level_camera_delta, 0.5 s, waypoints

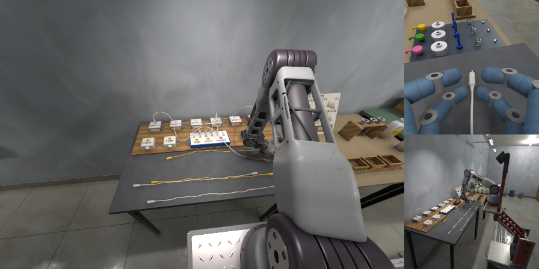R 469 634 467, 86 50 -10, -11 -1 -99, 22, tips 18 -19 131, 18 19 130, -18 13 147, -18 -13 147. Base. Head -6 45. Camera 692, 0 70 71, 100 0 0

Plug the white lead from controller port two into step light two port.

R523531497501501500501t500500500i500500500m500500500r500500499 B500500500 E500500
